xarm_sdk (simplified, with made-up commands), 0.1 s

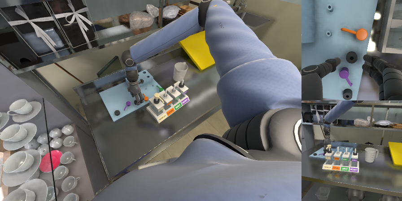R 684 -150 68, 0 0 -100, -97 -25 0, 63, tips 0 -43 177, 15 43 178, -15 42 178. Head -24 53. Camera 126 -35 798, 54 -24 -80, -40 -92 0
arm.set_servo_cartesian([684.0, -149.7, 67.7, -179.7, 0.1, -75.7])
arm.set_gripper_position(354)
arm.move_thumb(0.0, -43.5, 176.9)
arm.move_index(15.2, 42.6, 178.0)
arm.move_middle(-15.2, 42.3, 178.1)
head.move(-23.5, 53.2)

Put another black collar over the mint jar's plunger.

arm.set_servo_cartesian([683.9, -149.5, 65.0, -179.7, 0.1, -75.7])
arm.set_gripper_position(344)
arm.move_thumb(0.0, -41.0, 176.9)
arm.move_index(15.2, 40.0, 178.1)
arm.move_middle(-15.2, 39.9, 178.1)
